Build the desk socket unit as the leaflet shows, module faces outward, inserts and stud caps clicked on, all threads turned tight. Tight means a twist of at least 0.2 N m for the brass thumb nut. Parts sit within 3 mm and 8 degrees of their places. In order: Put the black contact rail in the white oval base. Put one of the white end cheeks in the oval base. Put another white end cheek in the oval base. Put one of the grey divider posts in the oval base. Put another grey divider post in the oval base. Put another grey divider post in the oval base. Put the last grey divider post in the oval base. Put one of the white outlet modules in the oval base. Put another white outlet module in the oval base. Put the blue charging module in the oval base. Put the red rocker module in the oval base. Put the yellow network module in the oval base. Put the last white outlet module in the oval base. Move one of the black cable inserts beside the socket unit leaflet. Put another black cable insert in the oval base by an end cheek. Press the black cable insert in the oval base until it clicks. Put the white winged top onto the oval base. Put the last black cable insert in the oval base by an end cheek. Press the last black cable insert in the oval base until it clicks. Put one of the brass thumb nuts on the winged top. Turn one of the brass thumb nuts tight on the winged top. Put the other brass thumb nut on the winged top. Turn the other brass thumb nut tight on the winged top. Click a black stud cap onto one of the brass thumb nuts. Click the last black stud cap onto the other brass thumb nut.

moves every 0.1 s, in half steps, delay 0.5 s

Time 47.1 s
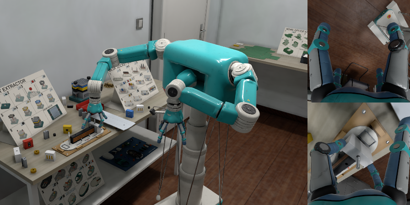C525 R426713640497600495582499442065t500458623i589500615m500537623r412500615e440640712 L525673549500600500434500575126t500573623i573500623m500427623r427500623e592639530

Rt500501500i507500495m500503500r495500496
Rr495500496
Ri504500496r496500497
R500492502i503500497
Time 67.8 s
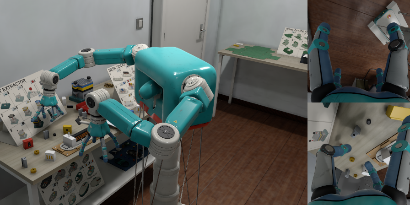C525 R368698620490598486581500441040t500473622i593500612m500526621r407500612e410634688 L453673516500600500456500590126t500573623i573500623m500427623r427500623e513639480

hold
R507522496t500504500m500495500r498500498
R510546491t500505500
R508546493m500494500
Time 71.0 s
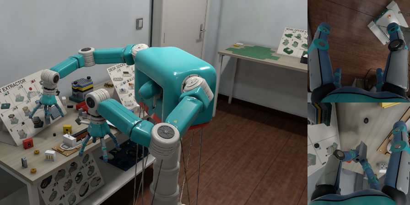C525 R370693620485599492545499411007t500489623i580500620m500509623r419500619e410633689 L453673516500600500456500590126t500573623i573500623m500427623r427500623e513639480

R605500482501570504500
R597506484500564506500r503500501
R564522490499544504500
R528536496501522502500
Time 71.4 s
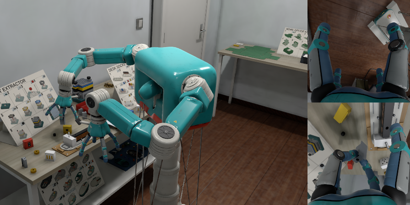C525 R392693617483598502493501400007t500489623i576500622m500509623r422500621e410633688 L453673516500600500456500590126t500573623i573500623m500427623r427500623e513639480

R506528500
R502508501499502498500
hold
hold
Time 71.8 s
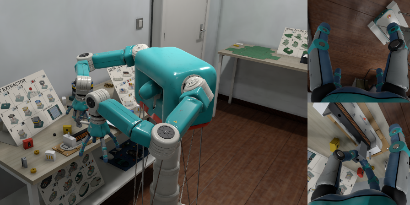C525 R413694613482598511448500415007t500489623i576500622m500509623r424500621e410639680 L453673516500600500456500590126t500573623i573500623m500427623r427500623e513639480

R500498500
R499500498
R503510495503500503500
R505522496506500507500
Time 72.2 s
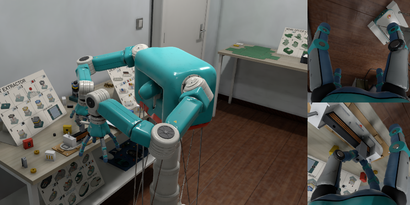C525 R414699613483598512442500418007t500489623i576500622m500509623r425500622e411643678 L453673516500600500456500590126t500573623i573500623m500427623r427500623e513639480

R505528496507500508500e503510480
R506530498505500509500e503510482
R501528502502500508500
R497526505
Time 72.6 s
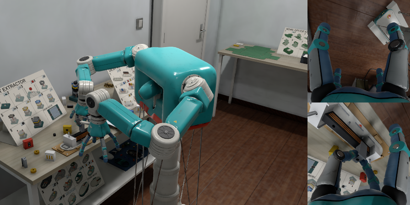C525 R414699612483598512442500418007t500489623i576500622m500509623r425500622e411643678 L453673516500600500456500590126t500573623i573500623m500427623r427500623e513639480

R499520504
R501516502
R500508500
R499502498499500496500
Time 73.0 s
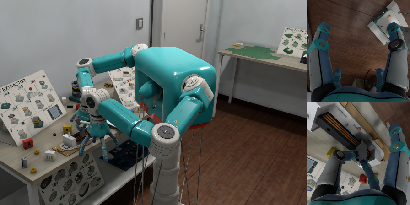C525 R415706612477596516442500418007t500489623i576500622m500509623r425500622e411645674 L453673516500600500456500590126t500573623i573500623m500427623r427500623e513639480

R499502502495500491500
R497502505490500488500
R499500504493500492500
R501498502497500497500
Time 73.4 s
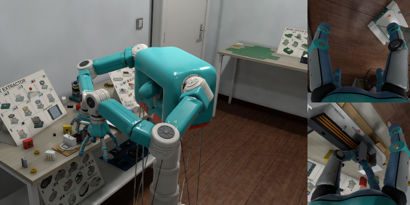C525 R414711612477596516442500418007t500489623i576500622m500509623r425500622e412648674 L453673516500600500456500590126t500573623i573500623m500427623r427500623e513639480

hold
hold
R501508502501500498500
R501518502
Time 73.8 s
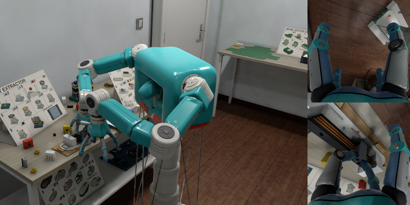C525 R414712613483598512442500418007t500489623i576500622m500509623r425500622e412648676 L453673516500600500456500590126t500573623i573500623m500427623r427500623e513639480

R502512499
hold
R502498501
hold
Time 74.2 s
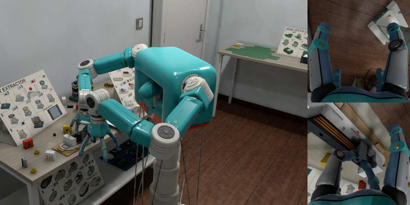C525 R413712613484598512443500418007t500489623i576500622m500509623r425500622e413648677 L453673516500600500456500590126t500573623i573500623m500427623r427500623e513639480

Rt500509495m500489494
Rt500503498m500496498
Rt500499500m500501500
Rt500498500m500502500
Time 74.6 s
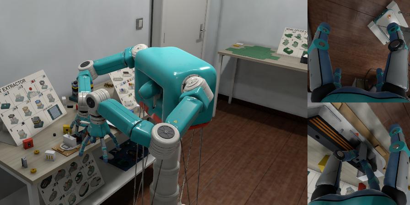C525 R413714612485598512443501418007t500489623i576500622m500509623r425500622e413649677 L453673516500600500456500590126t500573623i573500623m500427623r427500623e513639480

Rt500497500m500503500
Rt500496500m500503500
Rt500497500i501500499m500503500r499500499
Ri509500495r491500496
Ri513500493m500502500r486500492
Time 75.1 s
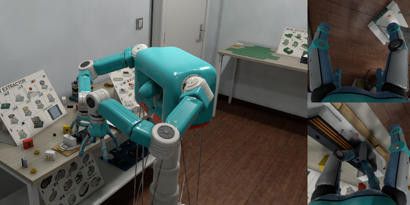C525 R414714612485598512443501418010t500488623i576500622m500511623r425500622e413649677 L453673516500600500456500590126t500573623i573500623m500427623r427500623e513639480

Ri514500492
Ri512500492r489500492
R501488502m500501500
R501476502i505500496r495500496
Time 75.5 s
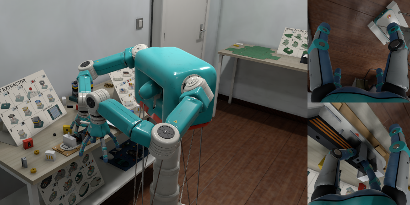C525 R414714613485598512443501418017t500484623i576500622m500514623r425500621e413649677 L453673516500600500456500590126t500573623i573500623m500427623r427500623e513639480

R502458499i503500497r497500498
R502442499r498500498
R502436499i502500498r498500499
R502440501i502500498r498500498
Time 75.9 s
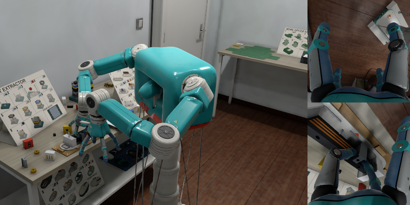C525 R414714613485598512443501418018t500484623i592500613m500516623r410500613e413649677 L453673516500600500456500590126t500573623i573500623m500427623r427500623e513639480

R500462500i502500498
R500486500i502500498
hold
Ri502500498
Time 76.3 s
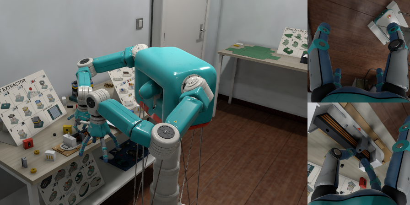C525 R414705613485598512442501418019t500484623i593500611m500516623r406500610e412646677 L453673516500600500456500590126t500573623i573500623m500427623r427500623e513639480

R502498506500498500500t500496500m500503500r500500501
R499498532501486496500
R491498563500474494500i502500498m500503500r500500501
R485498592500462492500i502500498
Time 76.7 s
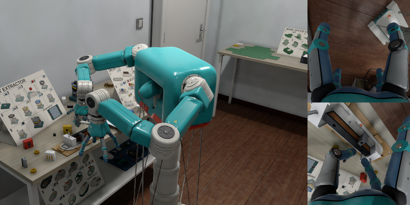C525 R413699613485598512442501418019t500484623i592500612m500516623r404500608e411642678 L453673516500600500456500590126t500573623i573500623m500427623r427500623e513639480

R484498609499452490500
R483498615501450489500r499500499
R483498615501450489500i504500497
R483498615499448488500
R483498615499448490500
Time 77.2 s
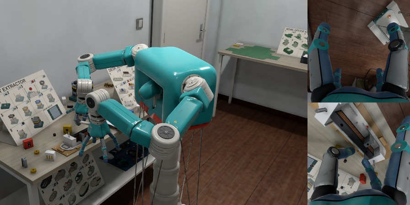C525 R412699619486598511451503413025t500481623i591500613m500519623r404500608e411640685 L453673516500600500456500590126t500573623i573500623m500427623r427500623e513639480

R483498615499448490500i503500497
R483498613497448490500i503500497
R481500614497450490500i503500497
R483506605498454492500
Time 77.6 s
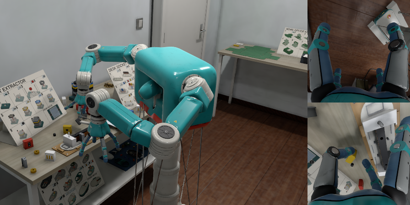C525 R409699643491599507486505401026t500480623i590500614m500520623r405500610e418632711 L453673516500600500456500590126t500573623i573500623m500427623r427500623e513639480

R490524567499468496500
R497536526499484498500
R501526504
R500508500
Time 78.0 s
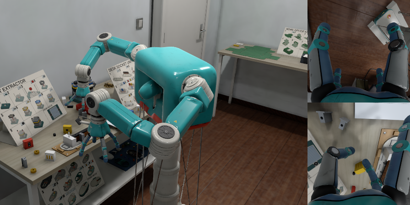C525 R405699668496600502524503403026t500480623i593500611m500520623r405500610e432619730 L453673516500600500456500590126t500573623i573500623m500427623r427500623e513639480

hold
hold
R500522494
R499546488501498498500e476530482
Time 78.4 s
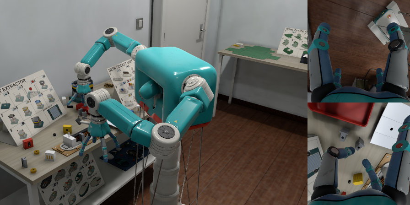C525 R403704683500600500546500411026t500480623i593500611m500520623r405500610e439615735 L453673516500600500456500590126t500573623i573500623m500427623r427500623e513639480

R500546492e479526485
R499532496500500500500e490520493
R502524501
R503518503
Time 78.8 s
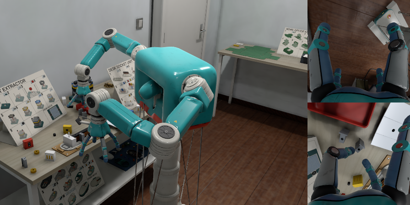C525 R403705683500600500547500412026t500480623i593500611m500520623r405500610e438616735 L453673516500600500456500590126t500573623i573500623m500427623r427500623e513639480

R500508500
hold
hold
hold
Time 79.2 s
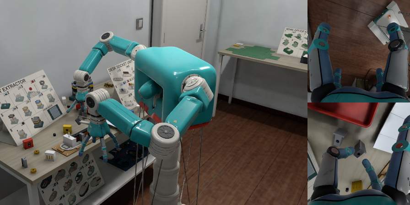C525 R402714681501600500547500412026t500480623i593500611m500520623r405500610e435621732 L453673516500600500456500590126t500573623i573500623m500427623r427500623e513639480

Rt500504500i503500497m500495500
hold
Rt500504500m500495500
R502498501t500504500m500495500
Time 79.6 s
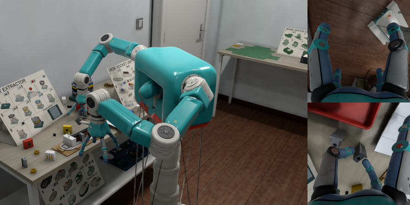C525 R402717681501600501547500412026t500480623i593500611m500520623r405500610e434623732 L453673516500600500456500590126t500573623i573500623m500427623r427500623e513639480

Rt500504500m500495500
Rt500504500m500495500
Rt500504501m500495500
Rm500494500
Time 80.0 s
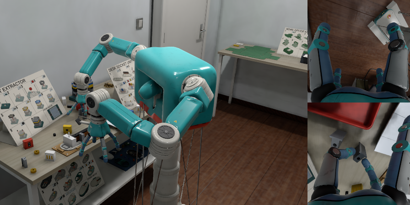C525 R403717681501600501547500412020t500483623i593500611m500517623r405500610e434623732 L453673516500600500456500590126t500573623i573500623m500427623r427500623e513639480

Rt500503498i503500497m500494497r499500499
Rt500507495i501500499m500488492r501500501
Rt500511492i498500502m500483488r504500504
Ri496500503m500485490r506500505
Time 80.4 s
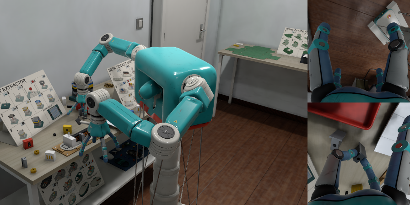C525 R403717681501600501547500412011t500487623i593500611m500512623r405500610e434623732 L453673516500600500456500590126t500573623i573500623m500427623r427500623e513639480

Rt500512494i495500503m500485491r506500505
Rt500511494i496500503r505500504
Ri494500504r504500503
hold
